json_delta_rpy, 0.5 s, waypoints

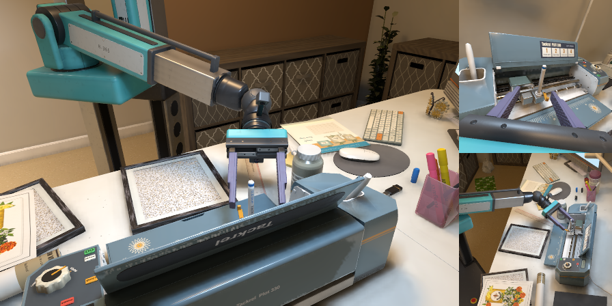R 446 715 100, 90 23 -37, 25 -97 0, 81. Camera 919 828 473, -83 -29 -49, -31 95 -3

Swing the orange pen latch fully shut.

{"arm": {"position": {"x": 2.7, "y": 0.7, "z": -13.5}, "rotation": {"roll": 0.1, "pitch": 0.1, "yaw": -0.3}}}
